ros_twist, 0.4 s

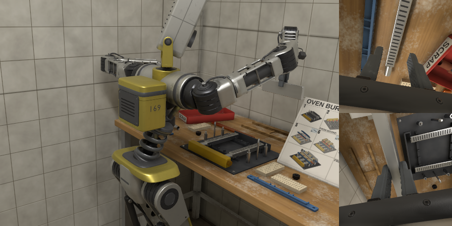R 548 -165 305, 0 0 -100, -100 0 0, 16. L 342 400 105, 0 0 -100, 100 0 0, 42. Base. Camera -728 -1010 602, 59 75 -29, 79 -61 3

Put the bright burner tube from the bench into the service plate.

right_twist: {linear: {x: 0.000, y: 0.000, z: 0.000}, angular: {x: 0.00, y: 0.00, z: 0.00}}
right_gripper: {position: 0.000}
left_twist: {linear: {x: 0.002, y: 0.001, z: -0.122}, angular: {x: 0.00, y: 0.00, z: 0.00}}
left_gripper: {position: 0.042}
cmd_vel: {linear: {x: 0.000, y: 0.000}, angular: {z: 0.000}}
